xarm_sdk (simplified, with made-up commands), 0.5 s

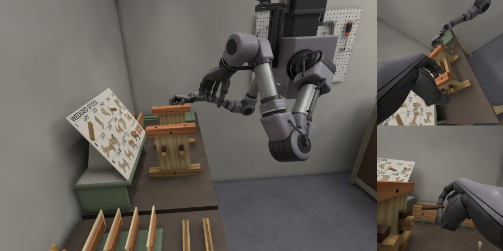R 604 -270 1005, 63 49 -61, 76 -21 61, 0, tips 15 35 108, 22 54 109, 5 45 62, -12 43 55, -28 40 50. L 411 234 1193, 25 3 -97, -24 97 -3, 57, tips 15 -11 124, 24 -82 126, 5 -82 126, -14 -83 121, -36 -83 109. Base. Camera 533 952 1416, -2 -91 -40, -100 5 -5
right.set_servo_cartesian([604.0, -270.3, 1004.8, 135.0, -30.2, 101.1])
right.set_gripper_position(0)
right.move_thumb(15.0, 35.1, 108.0)
right.move_index(21.5, 54.5, 109.4)
right.move_middle(5.0, 45.4, 62.4)
right.move_ring(-11.8, 43.2, 55.5)
right.move_little(-27.8, 40.3, 50.5)
left.set_servo_cartesian([410.7, 234.3, 1193.0, -178.0, 14.3, -165.9])
left.set_gripper_position(502)
left.move_thumb(15.2, -10.8, 124.2)
left.move_index(23.7, -82.5, 125.7)
left.move_middle(5.0, -82.5, 125.6)
left.move_ring(-14.0, -82.5, 121.5)
left.move_little(-35.6, -82.8, 109.1)
base.move(0.0, 0.0, 0.0)

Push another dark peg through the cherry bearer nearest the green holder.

right.set_servo_cartesian([609.5, -216.5, 1030.6, 126.9, -37.9, 110.8])
right.set_gripper_position(1)
right.move_thumb(16.4, 39.3, 106.5)
right.move_index(21.6, 49.9, 107.2)
right.move_middle(5.0, 44.5, 62.9)
right.move_ring(-11.6, 43.3, 55.5)
right.move_little(-27.4, 39.6, 51.1)
left.set_servo_cartesian([410.6, 234.2, 1193.0, -178.0, 14.3, -165.9])
left.set_gripper_position(504)
left.move_thumb(15.3, -10.8, 124.3)
left.move_index(24.0, -82.7, 125.7)
left.move_ring(-14.0, -82.4, 121.5)
left.move_little(-35.2, -82.0, 109.3)
base.move(-0.1, 0.0, 0.0)
